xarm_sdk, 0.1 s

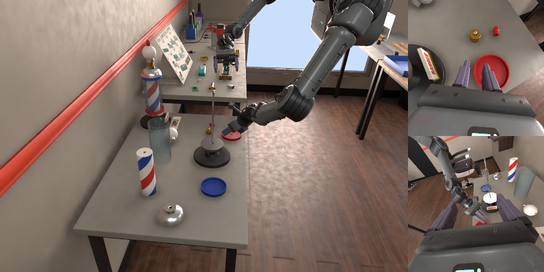R 438 -123 330, -8 95 -31, 99 6 -9, 90. L 416 -6 53, 55 -40 -73, -59 -81 0, 30. Base. Camera 402 1251 822, 9 -84 -54, -99 -11 0
right.set_servo_cartesian([438.3, -123.3, 330.1, -164.3, -71.3, 78.3])
right.set_gripper_position(811)
left.set_servo_cartesian([415.8, -5.6, 52.5, -179.9, -42.8, -36.1])
left.set_gripper_position(269)
base.move(0.0, 0.0, 0.0)

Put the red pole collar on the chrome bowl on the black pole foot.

left.set_servo_cartesian([416.9, -6.5, 48.5, -180.0, -42.8, -35.9])
